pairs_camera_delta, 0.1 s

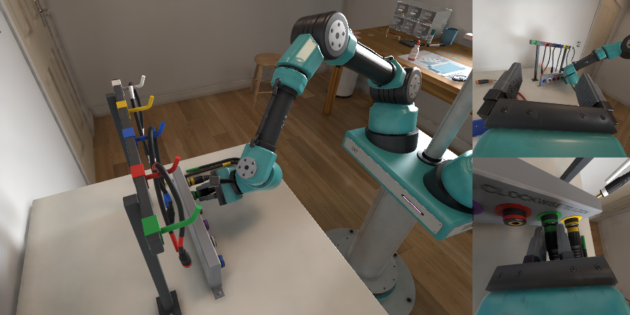R -92 101 807, -88 30 38, -29 -95 9, 21. L 462 93 396, -95 -31 -7, 16 -64 75, 94. Camera 665, 1 -76 -65

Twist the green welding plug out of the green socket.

R: position x=+5 y=+0 z=+1 rotation rx=+9.0 ry=-2.0 rz=+2.4 grip=-21 | L: position x=+0 y=+0 z=+0
